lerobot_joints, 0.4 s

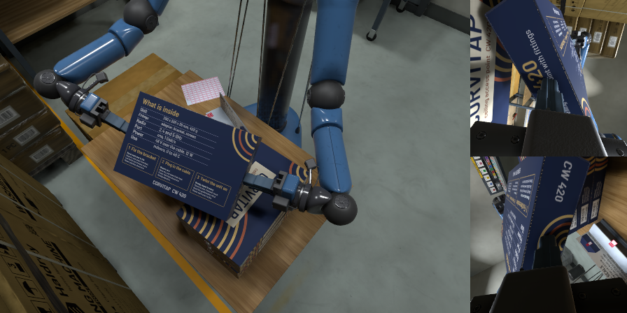R joints 3 48 44 64 -107 1, 647 -54 1026, -22 88 -43, -1 -44 -90, 0. L joints 34 30 64 82 -112 -2, 571 301 1014, 21 -96 -16, -2 -16 99, 0. Torso joints 695. Base. Camera 850 471 1694, -40 -31 -86, -59 80 -1
{"right_j1.pos": 3.2, "right_j2.pos": 48.5, "right_j3.pos": 44.1, "right_j4.pos": 64.2, "right_j5.pos": -106.6, "right_j6.pos": 1.4, "right_grip.pos": 0, "left_j1.pos": 34.1, "left_j2.pos": 30.4, "left_j3.pos": 63.6, "left_j4.pos": 82.0, "left_j5.pos": -112.0, "left_j6.pos": -2.4, "left_grip.pos": 0, "t1.pos": 694.5, "forward.pos": 0.0, "left.pos": 0.0, "turn_left.pos": 0.0}

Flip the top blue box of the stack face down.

{"right_j1.pos": -1.3, "right_j2.pos": 44.2, "right_j3.pos": 52.8, "right_j4.pos": 57.3, "right_j5.pos": -97.0, "right_j6.pos": -5.4, "right_grip.pos": 0, "left_j1.pos": 34.8, "left_j2.pos": 34.1, "left_j3.pos": 62.3, "left_j4.pos": 70.4, "left_j5.pos": -108.6, "left_j6.pos": -18.1, "left_grip.pos": 0, "t1.pos": 694.8, "forward.pos": 0.0, "left.pos": -0.1, "turn_left.pos": 0.0}
